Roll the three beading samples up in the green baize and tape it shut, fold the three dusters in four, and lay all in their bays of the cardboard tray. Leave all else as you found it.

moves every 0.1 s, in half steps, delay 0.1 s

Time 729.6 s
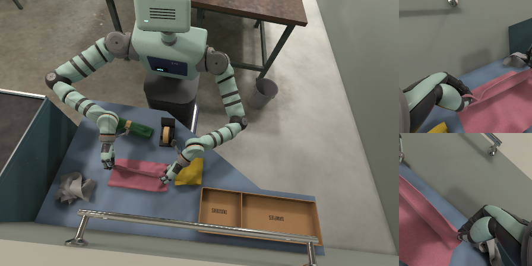C564 R430706302508589454490455411000t510533605i516539604m504541606e368669386 L485707293441580495524524594000t513462602i519452605m503454604e576692360

R504514538494500501500e494514517 L505510534
R505508526496500501500e497512512 L503506525
R503502513e499508504 L501502515
Re500504500
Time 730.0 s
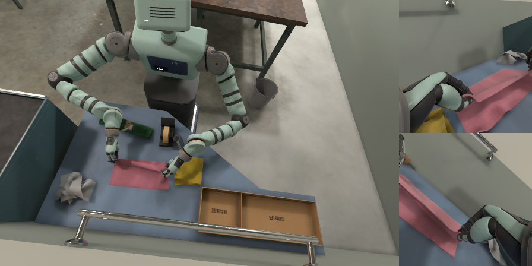C564 R431710310508586449490450414000t510533605i516539604m504541606e366673390 L486710300440580495525524594000t513461602i519452605m503454604e579695365

R500498502
hold
hold
L502496502
L502498502
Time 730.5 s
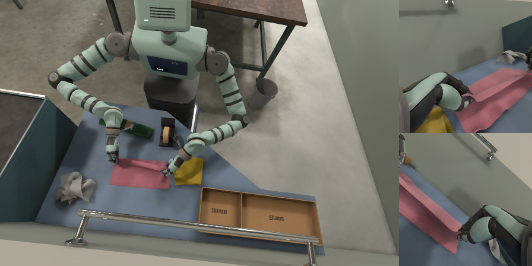C564 R431711310508586450490450414000t510533605i516539604m504541606e366674391 L486711300440580495525524594000t513461602i519452605m503454604e579695365

R502500502 L501500504
R501504504 L501504506500500498500
R501504506 L502506509
R501504506 L502506511498500498500
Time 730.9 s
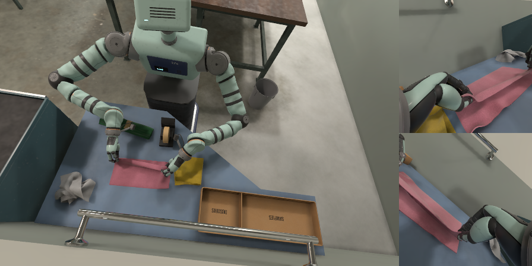C564 R431712311508586450490450414000t510533605i516539604m504541606e366674391 L486712301440580496525524594000t513461602i519452605m503454604e579696365

R501506506 L502506509499500496500
R501506506 L502506509
L503504507
R501500504 L501500504
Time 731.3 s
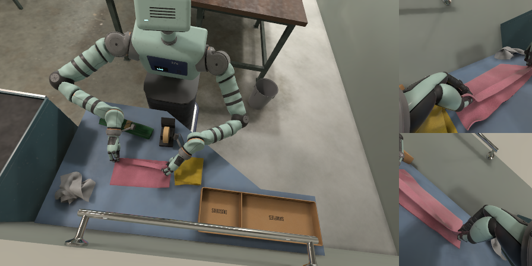C564 R431713312508586450490450414000t510533605i516539604m504541606e366675392 L486714303442581495526524594000t513461602i519452605m503454604e580697366

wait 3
Rt504516494i501491496m500495497
Rt503509497i502497499m500499498 Lt501494498
Rt503502499i502505501m500504499
Rt503499500i502509502m500505500 Li499508498
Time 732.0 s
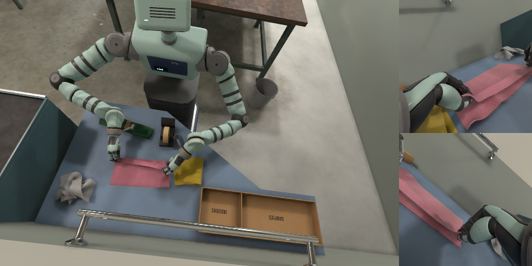C564 R431714312508586450490450414000t510532605i517539604m503542606e366676392 L486714303442581495526524594000t513461602i519452605m503454604e580697366

Rt503499499i501511502m500504500 Lt500495498
Rt503500499i501511501 Li499507498
Rt502500499i501510500 Lt500496499i499506498m500501500
Rt501500500i500501498 Lt500498499i499504498
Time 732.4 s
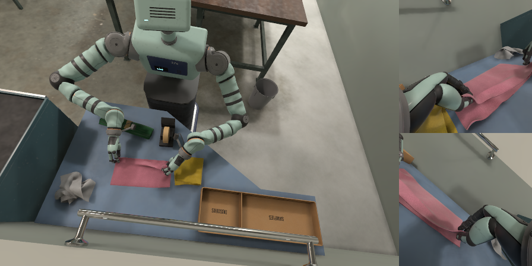C564 R431714312508586450490450414003t513532604i518548607m503547605e366676392 L486714303442581495526524594000t513462603i518453605m503454604e580697366

Rt500498500i500500499m500502500 Lt500499500m500500501
Lt500503500i499502499m500498500
L502496502t500507501i500499500m500497501
Lt500507501i500498500m500497500
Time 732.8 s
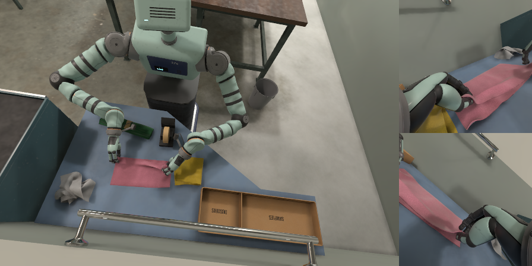C564 R431714312508586450490450414006t513530604i518549605m503549605e366676392 L486714303442581495526524594000t513464603i518453605m503453604e580697366

Lt500506501
R500496502
Rt500497500i500502500m500503500 Lt500504500i500497500m500497500
R502494502
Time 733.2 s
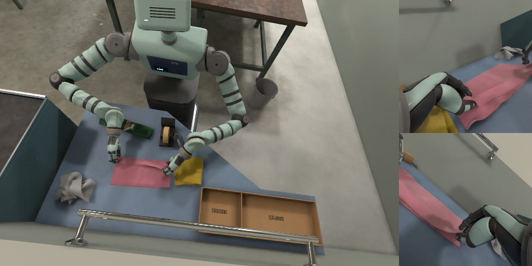C564 R431713312508586450490450414007t513530604i518549605m503549605e366676392 L486714303442581495526524594008t513471604i518451605m503451605e580697366

Rm500502500 L501496504t500502500
hold
Rt500497500i500503500m500502500 Lt500503500i500497500m500497500
R499496504 L500496502
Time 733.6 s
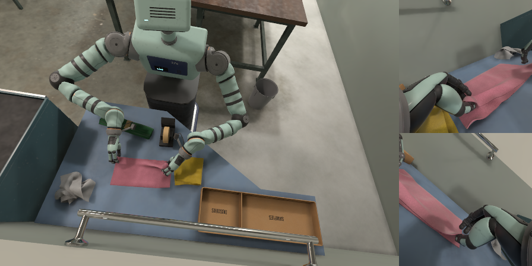C564 R431713312508586450490450414012t513527604i518551605m503552605e366676392 L487714303442581495526524594013t512473604i518448605m503448605e580697367

Rt500496500i500504500m500504500 L502496502498500498500t500505500i500495500m500495500
R501494504 L501494504
Rt500496500i500504500m500505500 L501494504500500498500t500505500i500495500m500495500
R502494502502500500500m500503500 L501494504501500496500
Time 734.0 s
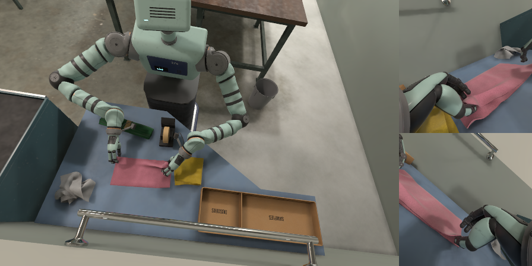C564 R431713312508586450490450414020t513523604i518555605m503556605e366675392 L487714303443582495526524594022t512478604i518443605m503443605e580697367

R502494502504500501500t500496500i500504500m500504500 L501494504501500496500t500505500i500495500m500495500
R499494504504500501500 L501494506501500496500
R499494506504500501500t500496500i500504500m500504500 L503496507501502496500t500505500i500495500m500495500
R501492504504502499500 L503496507499502494500
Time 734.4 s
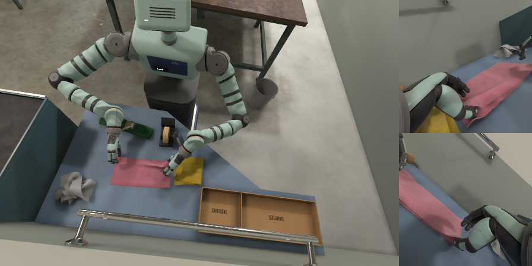C564 R431712313507587452490453412028t513519604i518560605m503560605e366674392 L487713304446584496527522594032t512483604i518438605m503438605e580696366

R501492504504502499500t500495500i500504500m500504500 L503494507499500494500t501505500i500495500m500495500
R501492506504500501500 L503494505501500496500
R501490506504500501500t500496500i500504500m500503500 L503492505499504494500t500505500i500496500m500496500
R501488506505500503500 L503490503498510489500
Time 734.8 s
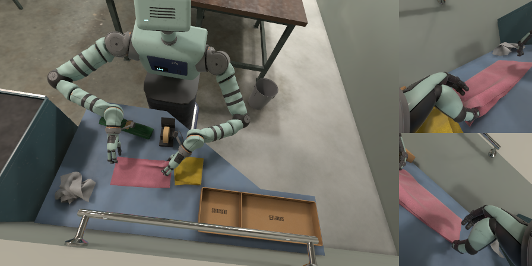C564 R431711314507589455489456411037t513515604i518564605m503564605e366673391 L488713305449586496528521594042t513488604i518433605m503433605e580695365

R499484506509502504500m500502500 L504484501499516487500t500504500i500496500m500496500
R499476506513504505500e502472484 L506476501497520485500
R496466507513502507500t500499500i500501500 L506468499496524483500t500504500i500497500m500496500
R494458509513502507500 L508460500496526483500
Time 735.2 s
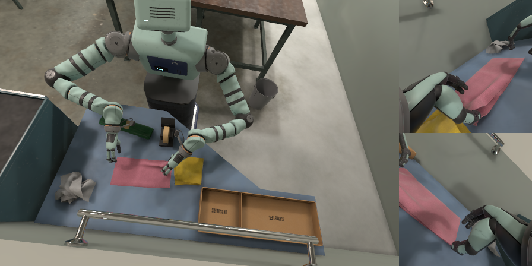C564 R431708315503592462489462408041t513513604i518566605m503566605e366669389 L489709305458591500543519588051t513492604i518429605m503429605e582688361

R494452509513504505500t500498500m500501500 L510454500496524483500t500504500i500497500m500497500
R492448508513504505500 L510450500496524483500
R494452509511502505500i500501500 L508452500495522485500i500497500m500498500
R496462507509500504500 L506464501496516489500
